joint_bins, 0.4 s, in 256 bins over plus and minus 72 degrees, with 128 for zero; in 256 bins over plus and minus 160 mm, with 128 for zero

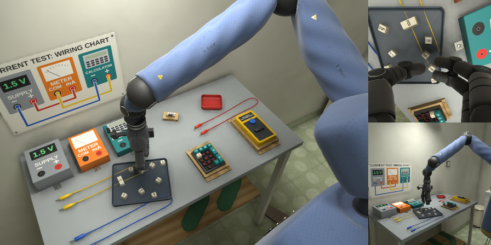R joints 131 -11 -117 101 -47 33 -136, 581 291 63, 0 0 -100, 94 -33 0, 12, tips 0 -18 159, 15 17 160, -15 16 160. Torso joints 462. Camera -62 420 954, 62 -28 -74, -40 -92 1

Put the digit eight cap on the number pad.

124 122 127 122 128 127 128 22 128 128 128 128 128 128 128 128 128 128
